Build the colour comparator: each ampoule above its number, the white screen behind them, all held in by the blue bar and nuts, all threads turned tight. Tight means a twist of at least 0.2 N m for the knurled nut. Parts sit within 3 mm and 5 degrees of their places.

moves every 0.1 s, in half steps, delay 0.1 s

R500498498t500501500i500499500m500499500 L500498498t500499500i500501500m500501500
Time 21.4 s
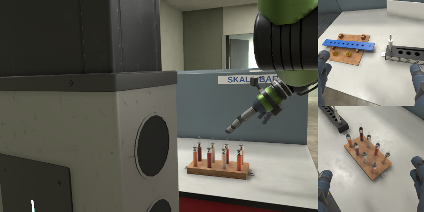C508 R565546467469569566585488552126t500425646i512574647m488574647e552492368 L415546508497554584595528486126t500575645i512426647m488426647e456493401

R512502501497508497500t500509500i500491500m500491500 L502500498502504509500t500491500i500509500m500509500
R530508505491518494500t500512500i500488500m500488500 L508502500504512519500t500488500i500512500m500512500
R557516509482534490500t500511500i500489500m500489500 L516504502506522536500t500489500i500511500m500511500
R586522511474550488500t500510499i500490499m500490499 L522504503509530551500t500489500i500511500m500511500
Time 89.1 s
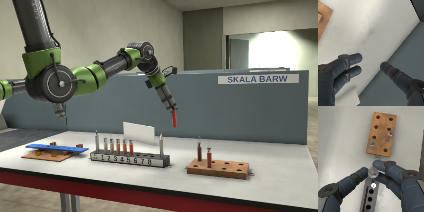C508 R507537515545589492489497401006t500489645i512511646m488512646e427509439 L373552614515587548483455587030t500524645i512477647m488477647e334509492

R371532537497496505500
R379550536499496506500
R390566533499496504500
R413586523
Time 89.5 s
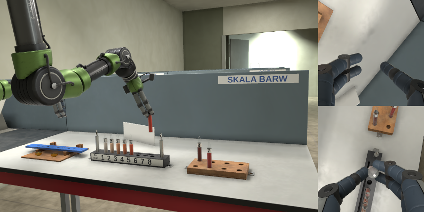C508 R485544522542590492492495400006t500489645i512511646m488512646e421510435 L373552614515587548483455587030t500524645i512477647m488477647e334509492

R437598517500498502500
R463592508
R483574502
R494544499
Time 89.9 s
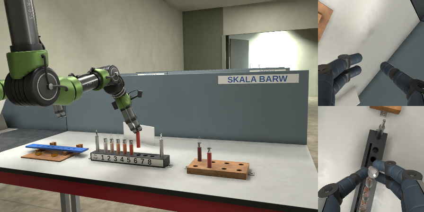C508 R475560525541591491493494400006t500489645i512511646m488512646e418511433 L373552614515587548483455587030t500524645i512477647m488477647e334509492

R498520498
hold
hold
Rt500509497m500490496
hold
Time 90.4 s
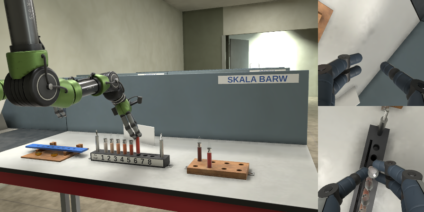C508 R474564525541591491493494400006t500489645i512511646m488512646e418511432 L373552614515587548483455587030t500524645i512477647m488477647e334509492

hold
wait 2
R501500496
hold
hold
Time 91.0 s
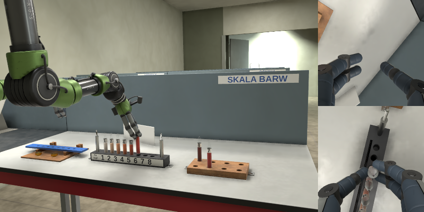C508 R475564525541591492493494400006t500488645i512511646m488512646e418511432 L373552614515587548483455587030t500524645i512477647m488477647e334509492

R498498498
hold
R498500500
R498504500502500500500
R500510500
R500516498
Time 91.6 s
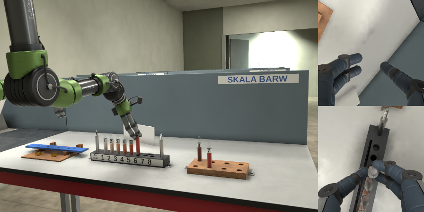C508 R475565525541591492493494400006t500488645i512511646m488512646e418511432 L373552614515587548483455587030t500524645i512477647m488477647e334509492

R500522498502500500500
R498528498
R498530498
R498528498
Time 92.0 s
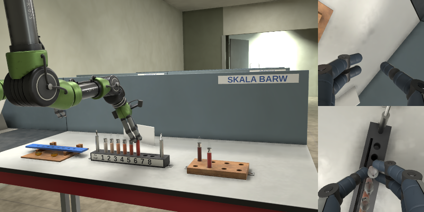C508 R475568525541591493493495400006t500488645i512511646m488512646e418511432 L373552614515587548483455587030t500524645i512477647m488477647e334509492

R498520498
hold
hold
hold
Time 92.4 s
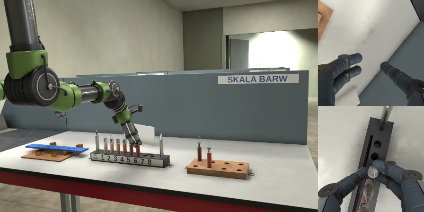C508 R475572525541591493493495400006t500488645i512511646m488512646e418511432 L373552614515587548483455587030t500524645i512477647m488477647e334509492

Rt500507498i500494498m500492497
Rt500502499i500498499m500497499
Rt500499500i500501500m500501500
R500498498t500498500i500502500m500502500
Rt500497500i500503500m500504500
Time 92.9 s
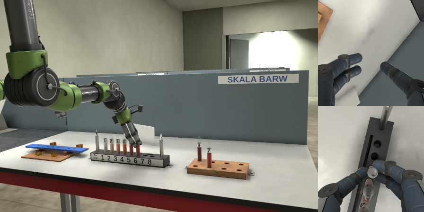C508 R474572525541591493493495400009t500487645i512512646m488513647e418511432 L373552614515587548483455587030t500524645i512477647m488477647e334509492

Rt500496500i500504500m500504500
Rt500495500i500505500m500505500
Rm500503500
hold
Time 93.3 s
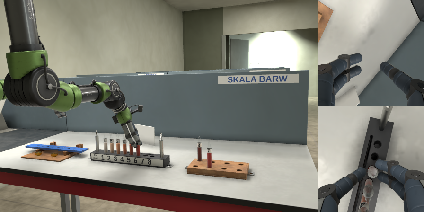C508 R475572525541591493493495400018t500482645i512517646m488518647e418511432 L373552614515587548483455587030t500524645i512477647m488477647e334509492

hold
R498498500t500499500
R498496500
R498492498
R500476498
R501458496
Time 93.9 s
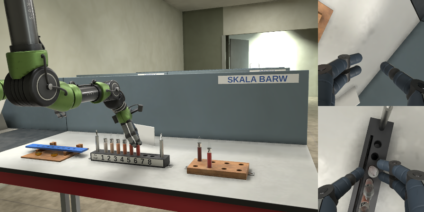C508 R475572525541591493493495400021t500480645i512518646m488519647e418511432 L373552614515587548483455587030t500524645i512477647m488477647e334509492

R512430492
R526410483
R554412469500502498500
R580426454500504498500
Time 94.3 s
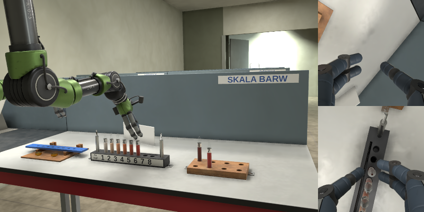C508 R476562524541591493493496400021t500480645i512518646m488519647e418511431 L373552614515587548483455587030t500524645i512477647m488477647e334509492

R601450445501504496500
R610466441501506494500
R613480437501506494500
R615488436502506492500
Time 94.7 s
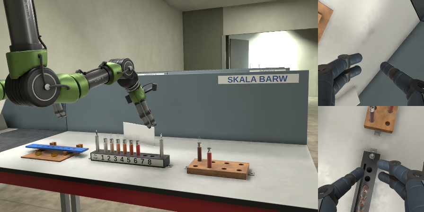C508 R492551516542590493491496400021t500480645i512518646m488519647e419511432 L373552614515587548483455588030t500524645i512477647m488477647e334509492

R615496436502506492500
R615502436502508492500
R615508436502508492500
R614516438501506494500
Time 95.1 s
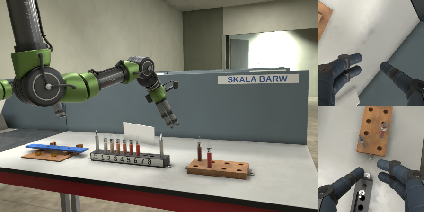C508 R513550505545589492487498401021t500480645i512518646m488519647e422510433 L373552614515587548483455587030t500524645i512477647m488477647e334509492

R608534440501504494500
R601550445501504494500
R575572457
R550586470
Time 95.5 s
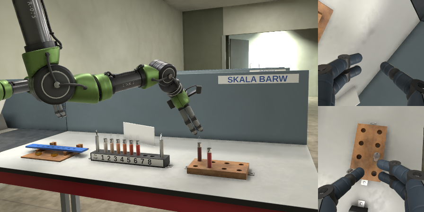C508 R532556495548588492484499401021t500480645i512518646m488519647e430510436 L373552614515587548483455587030t500524645i512477647m488477647e334509492

R522582484
R506566493
R498538498
R498518500
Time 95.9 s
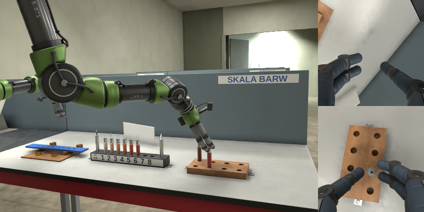C508 R539570491548587491483500401021t500480645i512518646m488519647e434509437 L373552614515587548483455587030t500524645i512477647m488477647e334509492

R498504500
hold
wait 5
R498502502t500505500i500495500m500495500
R498506502
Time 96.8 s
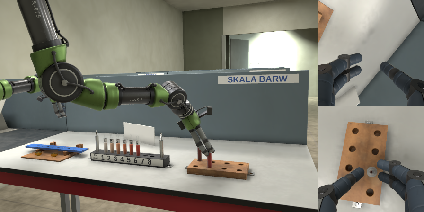C508 R539572491549587491483500401021t500480645i512518646m488519647e434509437 L373552614515587548483455587030t500524645i512477647m488477647e334509492

Rt500505500m500495500
Rt500505500i500495500m500495500
R498494500t500505500i500495500m500495500
R498486498t500501500i500495500m500495500
